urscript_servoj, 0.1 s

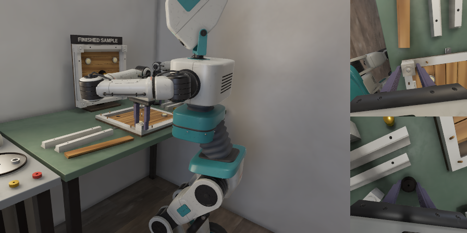R joints 98 54 -110 60 -79 80 47, 546 -476 17, 1 0 -100, 67 74 0, 51. L joints 85 28 -84 126 -92 96 -4, 313 71 51, 0 0 -100, 98 -21 0, 53. Torso joints 279. Base. Camera -326 1054 476, 40 -86 -30, -90 -44 6
servoj([1.7053, 0.9412, -1.9245, 1.0552, -1.3805, 1.3918, 0.8213]) # right
rq_move(153) # right
servoj([1.4836, 0.4877, -1.4661, 2.2003, -1.5997, 1.6698, -0.0704]) # left
rq_move(149) # left
set_torso([0.279])
set_base([0.000, 0.000, 0.0000])

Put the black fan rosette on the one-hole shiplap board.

servoj([1.7554, 0.9498, -1.9135, 1.0780, -1.3862, 1.4459, 0.8370]) # right
rq_move(165) # right
servoj([1.5251, 0.4990, -1.4181, 2.2011, -1.5291, 1.7016, -0.0764]) # left
rq_move(141) # left
set_base([0.000, 0.000, 0.0003])
